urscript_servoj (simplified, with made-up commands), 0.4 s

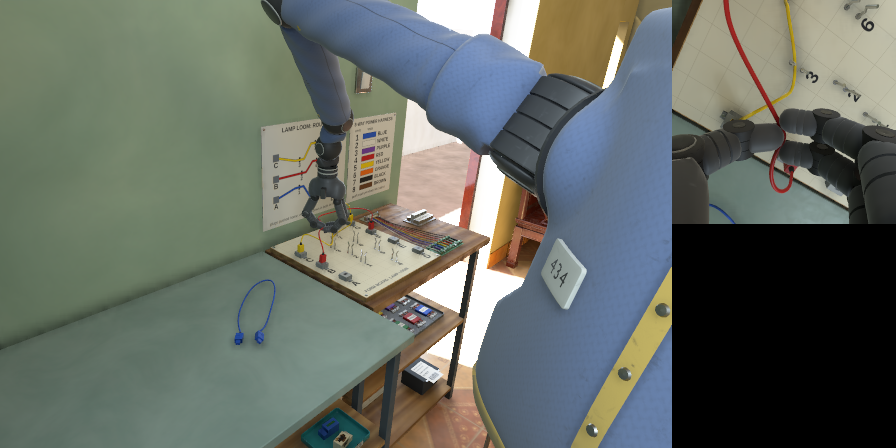R joints 120 46 115 90 40 19 -32, 294 -1007 105, -1 -5 -100, -95 32 -1, 0, tips 0 -12 159, 15 6 161, -15 6 160. Torso joints 743. Base. Camera 399 287 684, -10 -91 -40, -100 9 5
servoj([2.1023, 0.7944, 2.0022, 1.5636, 0.7001, 0.3257, -0.5544])
rq_move(255)
set_thumb([0.000, -0.012, 0.159])
set_index([0.015, 0.006, 0.161])
set_middle([-0.015, 0.006, 0.160])
set_torso([0.743])
set_base([0.000, 0.000, 0.0000])

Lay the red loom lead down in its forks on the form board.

servoj([2.1873, 0.8394, 2.0203, 1.6054, 0.5713, 0.3541, -0.1170])
set_thumb([0.000, -0.007, 0.156])
set_index([0.015, 0.000, 0.158])
set_middle([-0.015, 0.004, 0.158])
